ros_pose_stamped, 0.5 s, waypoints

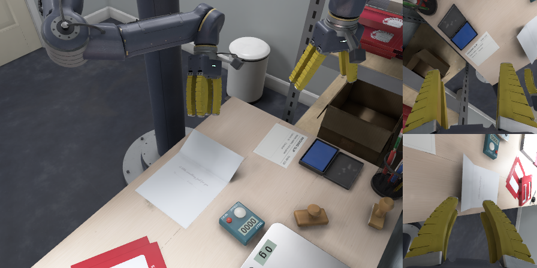R 511 36 828, 59 -17 -79, 48 -71 52, 51. L 593 312 943, 0 0 -100, 0 -100 0, 110. Camera 1158 -138 1434, -68 17 -71, 25 97 0
right_pose: {position: {x: 0.5105, y: 0.0359, z: 0.8282}, orientation: {x: 0.887, y: 0.327, z: 0.262, w: 0.194}}
right_gripper: {position: 0.0510}
left_pose: {position: {x: 0.5928, y: 0.3116, z: 0.9430}, orientation: {x: -1.000, y: 0.000, z: 0.000, w: 0.000}}
left_gripper: {position: 0.1101}

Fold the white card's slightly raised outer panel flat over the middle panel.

right_pose: {position: {x: 0.5211, y: 0.0418, z: 0.8079}, orientation: {x: 0.867, y: 0.352, z: 0.286, w: 0.205}}
right_gripper: {position: 0.0503}
